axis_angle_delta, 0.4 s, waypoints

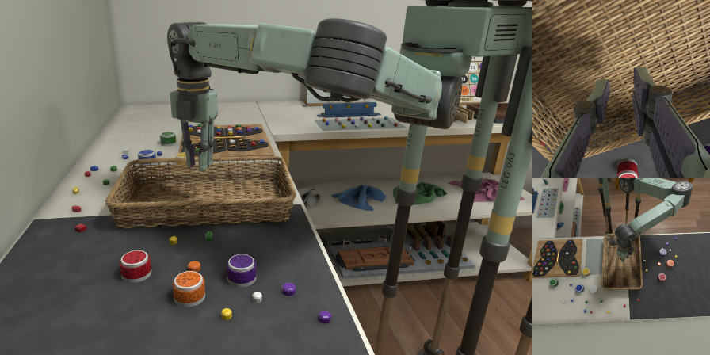R 667 -190 115, 0 0 -100, -72 69 0, 25. Base. Camera 868 635 437, -37 -84 -40, -92 40 0

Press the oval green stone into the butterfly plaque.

position: 2.1 13.6 -0.8; rotation: 0.00 0.01 1.00 22.6
base: 0.0 0.0 0.0
